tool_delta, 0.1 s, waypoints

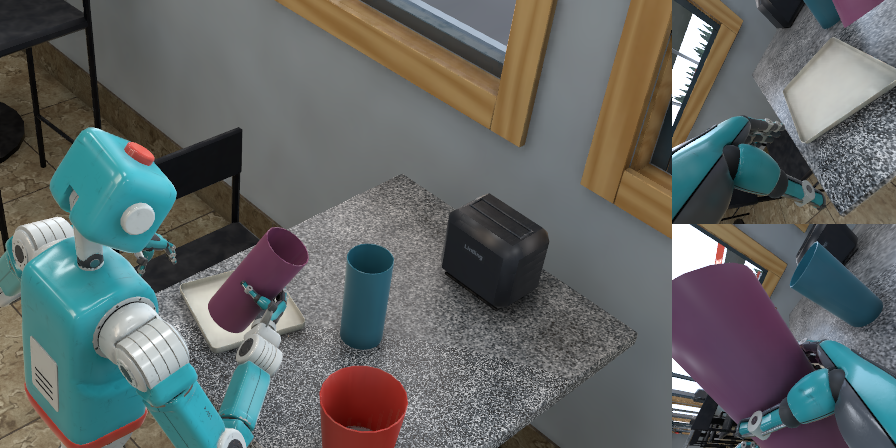R -45 1224 1357, -48 -29 83, 73 38 56, 63, tips 13 -11 80, 13 78 78, 2 77 79, -9 76 77, -19 70 67. L -251 1297 1470, 0 100 0, -75 0 -67, 63, tips 10 8 81, 14 -69 82, 3 -70 83, -8 -70 80, -19 -69 68. Camera 1429, 5 62 78, 100 -7 0

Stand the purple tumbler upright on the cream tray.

R472523543500483480500t500539500i501477505m501486502r501492503l500499500 L501500500
